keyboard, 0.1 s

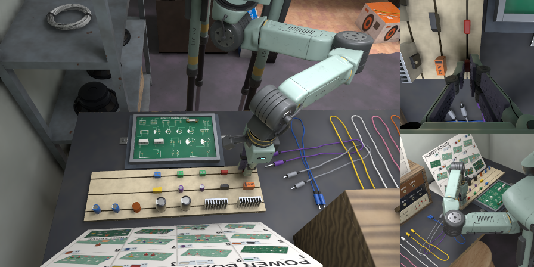R 170 654 368, 0 100 0, -8 0 100, 8. Base. Camera 694, 5 81 59, 100 -6 0

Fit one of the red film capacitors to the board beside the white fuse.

> a8 r8 w7 x8
